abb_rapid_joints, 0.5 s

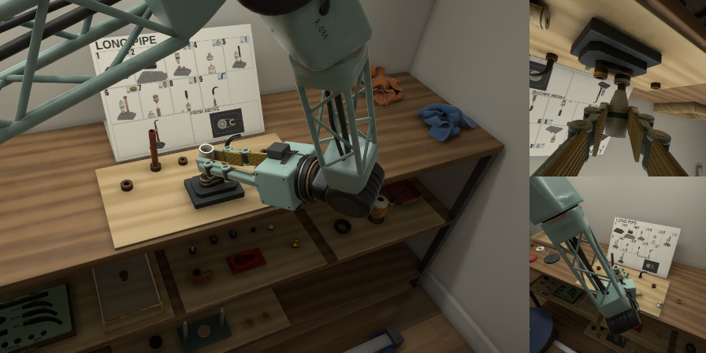R joints -5 64 91 -121 -82 22, 706 343 123, -48 81 -34, -86 -51 0, 32. Torso joints 158. Camera 453 -324 732, 37 64 -67, 90 -43 9
MoveAbsJ [-4.8,64.3,91.1,-121.5,-82.1,22.3], vmax, fine, tool0;
g_MoveTo 31.7;
Set_torso [158.0];

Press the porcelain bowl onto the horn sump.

MoveAbsJ [-4.8,64.8,91.0,-121.4,-81.7,21.9], vmax, fine, tool0;
g_MoveTo 0.0;
